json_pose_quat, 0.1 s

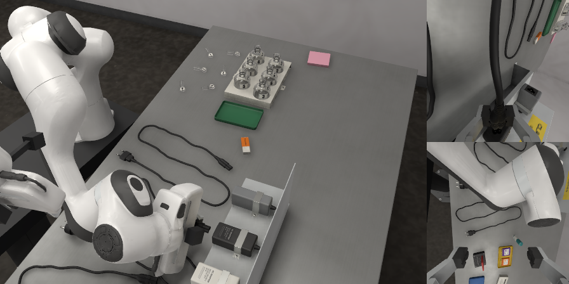R 531 -122 1190, 15 27 -95, 95 24 22, 80. L 685 130 938, 12 75 -65, -13 66 74, 18. Camera 1051 -301 1804, -40 56 -72, 82 57 -2
{"right": {"position": [0.531, -0.122, 1.190], "rotation": [0.023, -0.597, -0.787, -0.156], "gripper": 0.080}, "left": {"position": [0.685, 0.130, 0.938], "rotation": [0.081, -0.037, 0.909, 0.408], "gripper": 0.018}}

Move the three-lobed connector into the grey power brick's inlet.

{"left": {"position": [0.670, 0.140, 0.940], "rotation": [0.094, -0.052, 0.941, 0.322], "gripper": 0.000}}
